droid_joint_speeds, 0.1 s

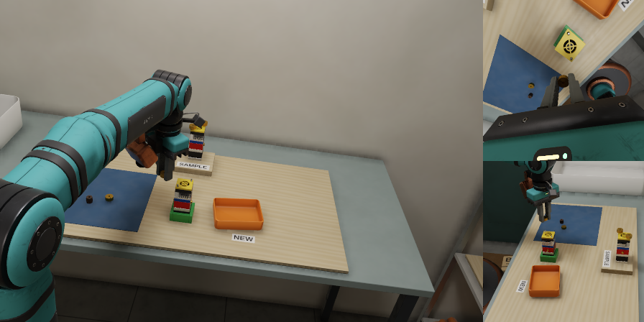R joints -1 -7 105 0 82 -151, 587 8 978, 0 1 -100, -47 -88 -1, 20. Camera -322 -348 1652, 83 15 -53, 26 -96 13

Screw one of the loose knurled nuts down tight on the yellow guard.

[0.10, 0.01, 0.04, 0.02, -0.11, -0.21, 1.00]
